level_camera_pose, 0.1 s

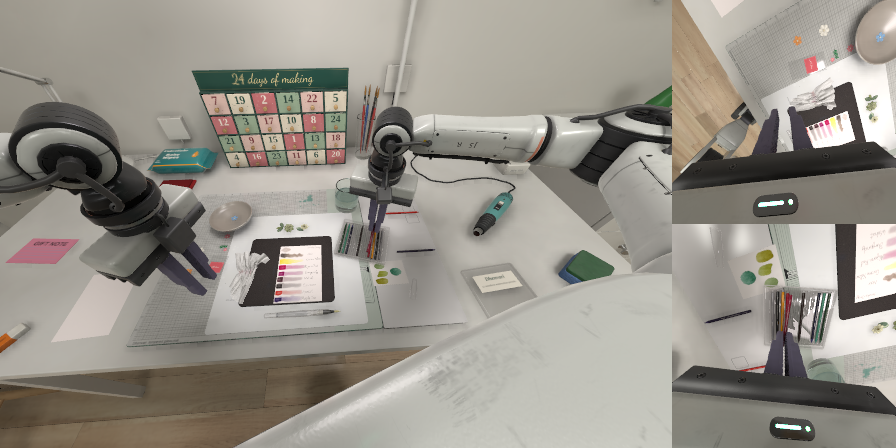R 100 435 376, 2 100 8, -95 0 33, 4. L -237 365 186, 0 100 0, 23 0 97, 20. Base. Head -22 49. Camera 483, 0 75 66, 100 0 0
R525609344502600508405500533004 L441591296500600500523500597020 B500500500 E500500

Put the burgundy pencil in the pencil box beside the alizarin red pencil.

R522609344502600509403500523000
